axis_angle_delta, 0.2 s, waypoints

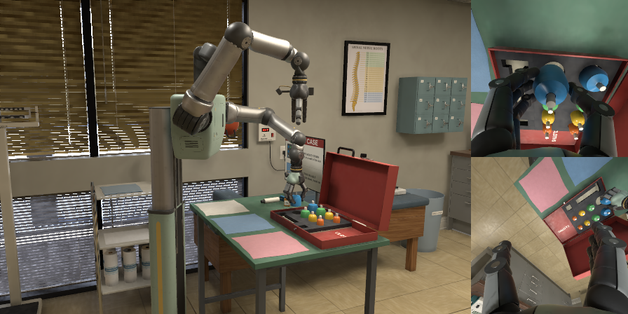R 482 -50 533, 0 0 -100, 0 100 0, 126, tips 0 -75 145, 23 74 147, 0 74 147, -23 74 147. L 471 309 101, 0 0 -100, 85 53 0, 51, tips 0 37 145, 23 -24 147, 0 -32 146, -23 -20 147. Base. Camera 503 -1680 631, -17 97 -15, 99 17 0

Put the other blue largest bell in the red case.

right position: 0.0 0.0 0.0; rotation: 0.81 0.59 0.00 0.1
left position: 0.8 -0.3 -2.0; rotation: 0.12 -0.99 -0.08 0.2; gripper: 3.6; thumb: 0.0 -1.0 -0.1; index: 0.0 0.6 -0.1; middle: 0.0 0.5 -0.1; ring: 0.0 0.5 -0.1
base: 0.0 0.0 0.0
